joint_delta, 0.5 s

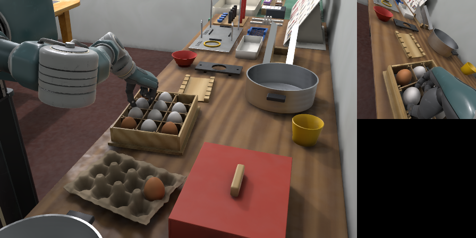R joints 90 18 -104 127 -133 60 -101, 345 150 59, -10 8 -99, 69 72 -1, 23, tips 15 20 124, 15 73 125, 6 45 63, -10 43 56, -22 42 51. Torso joints 662. Base. Camera 751 -740 566, -27 82 -50, 95 31 0

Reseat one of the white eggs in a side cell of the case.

R526503521509539507494504t500497501i500501500m500500502r500499502l500499502 B500500500
